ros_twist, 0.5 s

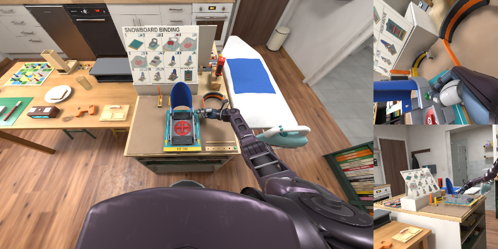R 555 -51 92, -8 100 0, 71 5 -70, 0, tips 12 37 103, 19 42 105, 4 40 104, -8 35 49, -18 34 45. Base. Head 2 60. Camera 118 1 695, 50 2 -87, 3 -100 0

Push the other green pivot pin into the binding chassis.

twist: {linear: {x: -0.052, y: -0.122, z: 0.000}, angular: {x: -0.16, y: -0.21, z: 0.17}}
gripper: {position: 0.023}
thumb: {thumb_x: -0.004, thumb_y: -0.060, thumb_z: 0.012}
index: {index_x: 0.006, index_y: 0.043, index_z: 0.006}
middle: {middle_x: 0.002, middle_y: 0.045, middle_z: 0.007}
ring: {ring_x: 0.000, ring_y: -0.002, ring_z: 0.008}
little: {little_x: 0.000, little_y: -0.001, little_z: 0.005}
cmd_vel: {linear: {x: 0.000, y: 0.000}, angular: {z: -0.002}}
head: {pan: 0.00, tilt: 0.00}
